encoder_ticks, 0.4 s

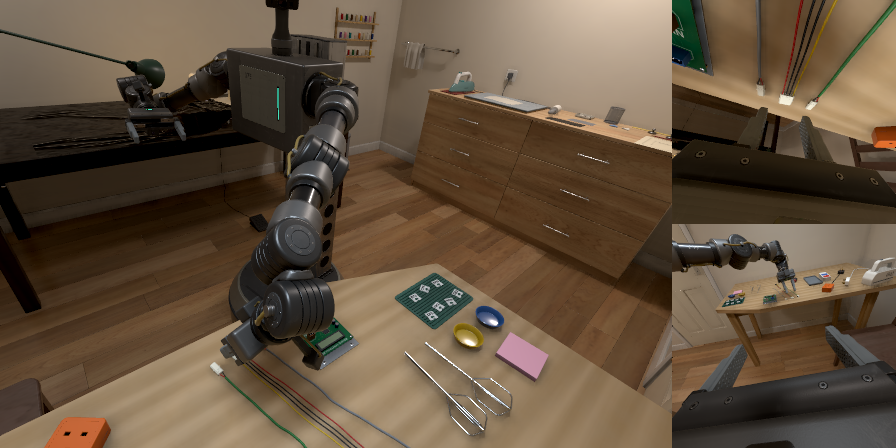R joints 42 46 -30 136 -52 -1 -102, 430 -84 207, 22 94 -26, 97 -21 7, 110. L joints 86 36 -146 14 -34 92 27, 623 530 48, 6 -60 -80, 100 8 2, 46. Torso joints 628. Camera 837 875 545, -67 -51 -53, -64 76 9
2526,2572,1710,3601,1461,2037,892,110,3032,2460,384,2206,1663,3091,2359,46,628

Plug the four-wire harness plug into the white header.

2526,2572,1710,3601,1461,2037,892,110,3024,2459,386,2199,1683,3094,2395,46,628
